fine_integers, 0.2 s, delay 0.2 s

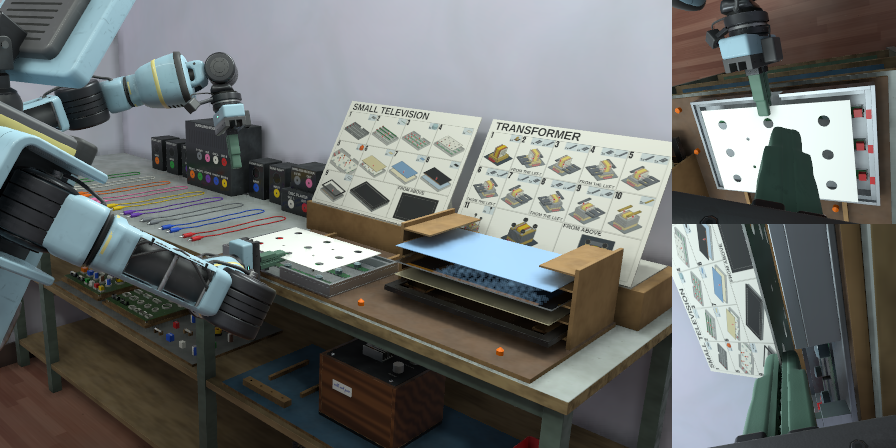R 659 -100 850, 100 0 0, 0 -1 -100, 1. L 630 12 1047, -8 -33 -94, 39 86 -33, 0. Base. Camera -323 -1217 1353, 69 67 -28, 70 -72 3
65908,-10049,85004,-12128,12008,-12147,54,62998,1208,104662,-6320,-30236,5313,0,0,0,0

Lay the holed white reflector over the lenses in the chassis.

65855,-10111,84243,-12206,12116,-12052,0,62999,1213,104681,-6322,-30238,5317,33,2,-1,0
